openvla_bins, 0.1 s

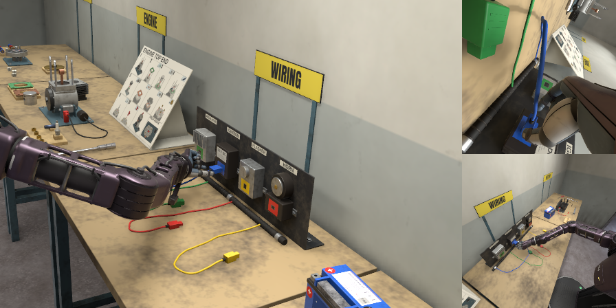R -68 45 1520, 80 15 58, -51 -34 79, 19, tips 13 17 105, 12 61 105, 6 37 61, -9 35 53, -18 33 48. Base. Camera 1468, 6 -93 -37

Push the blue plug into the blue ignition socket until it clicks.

128 128 128 128 128 128 12 128 132 127 128 124 127 127 128 129 128 128 128 128 128 128 128 128 128
